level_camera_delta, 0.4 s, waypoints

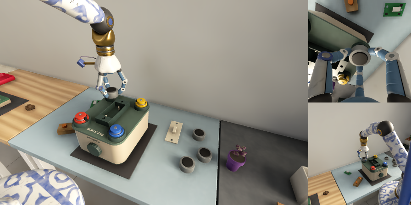R -157 325 538, 1 100 0, 42 0 91, 46, tips 0 -30 145, 26 16 145, -27 16 145. Base. Camera 495, 3 57 82, 100 -5 0

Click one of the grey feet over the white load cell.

R500513500499500501486t500523491i473483486m528484486
